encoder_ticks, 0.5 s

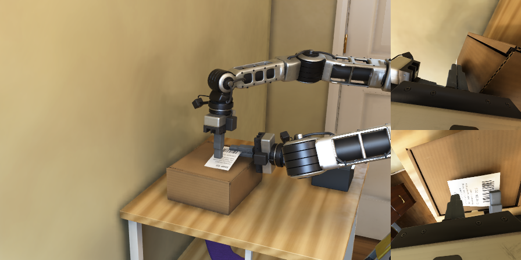R joints 96 -3 -102 42 -75 83 58, 571 10 138, 2 7 -100, -25 -97 -7, 0. L joints 75 7 -112 95 -18 -81 28, 540 -70 122, 98 -21 -6, -8 -10 -99, 0. Torso joints 358. Base. Camera 337 1217 652, 23 -91 -34, -97 -24 0
3141,2016,891,2521,1197,2994,2706,0,2899,2129,777,3124,1842,1127,2362,0,358,0,0,2048

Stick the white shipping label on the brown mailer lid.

3120,2017,883,2525,1187,2972,2708,0,2898,2130,778,3124,1842,1128,2363,0,358,0,0,2048
